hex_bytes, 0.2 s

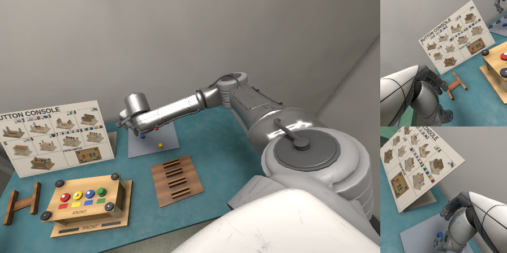R -277 573 506, 0 100 -1, -72 1 69, 50, tips 13 18 134, 25 84 135, 7 84 135, -11 44 71. L -630 523 75, 0 100 0, 39 0 -92, 44, tips 14 -20 134, 25 -80 135, 6 -81 135, -10 -43 71. Base. Head -38 47. Camera 1516, 0 73 68, 100 0 0

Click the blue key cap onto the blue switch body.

66E91C94080D7EE83D838800800800800800800800800800800800800800800800800800800934800800800800800800800800800800800800800800800800800
